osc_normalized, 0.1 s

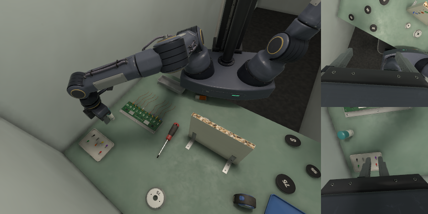R 473 -507 172, 0 0 -100, 41 91 0, 18. L 311 332 469, 0 0 -100, 0 -100 0, 110. Base. Camera 755 -134 770, -54 -20 -82, -24 97 -8

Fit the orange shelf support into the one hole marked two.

[0.000, 0.000, 0.000, 0.000, 0.000, 0.000, 0.67, 0.000, 0.000, 0.000, 0.000, 0.000, 0.000, -1.00, 0.000, 0.000, 0.000]
